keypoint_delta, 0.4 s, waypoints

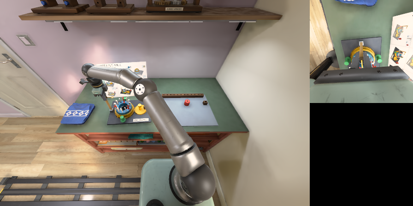R -355 542 500, 0 100 0, -6 0 100, 11. Base. Head 0 50. Camera 724, 0 77 64, 100 0 0

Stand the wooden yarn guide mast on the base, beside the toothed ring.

R500523501500500504501500495
